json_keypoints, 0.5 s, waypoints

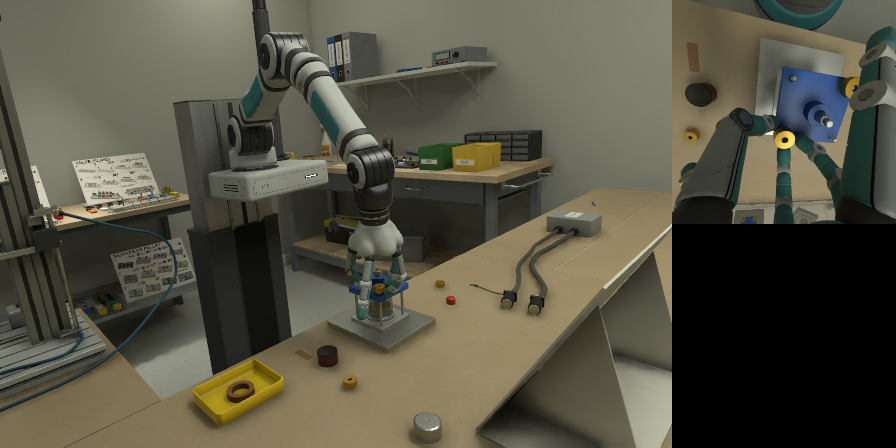R 642 -155 116, -11 14 -98, 76 65 0, 30, tips 0 -23 146, 113 -37 129, 13 18 146, -14 18 146, -113 -37 129. Camera 1165 -801 465, -68 70 -25, 73 68 -8
{"arm": {"points": [655.4, -170.8, 234.5, 623.3, -170.7, 116.3, 661.0, -138.4, 116.5], "thumb": [0.0, -23.1, 146.4], "index": [112.7, -36.7, 129.3], "middle": [13.3, 18.3, 146.0], "ring": [-13.7, 18.2, 146.1], "little": [-112.5, -36.6, 129.4]}}

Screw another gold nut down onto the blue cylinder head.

{"arm": {"points": [654.9, -170.3, 234.9, 645.9, -178.5, 112.9, 638.1, -130.3, 120.3], "thumb": [0.0, -23.2, 146.4], "index": [112.6, -36.7, 129.5], "middle": [13.3, 18.5, 146.0], "ring": [-13.7, 18.0, 146.2], "little": [-111.6, -36.5, 129.9]}}
